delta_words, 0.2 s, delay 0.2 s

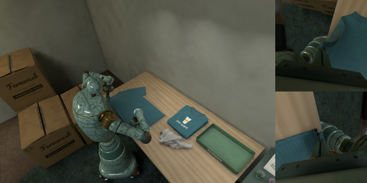R -235 1357 945, -34 91 -24, -74 -42 -53, 4. L -525 1242 1340, -34 91 -24, 74 41 53, 4. Base. Camera 1428, -10 67 74, 99 14 0

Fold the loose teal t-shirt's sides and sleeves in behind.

R right 5 down 3 away 3 tipnear 1 tipleft 1 open 1 L right 15 down 11 away 10 tipnear 1 tipleft 2 open 1
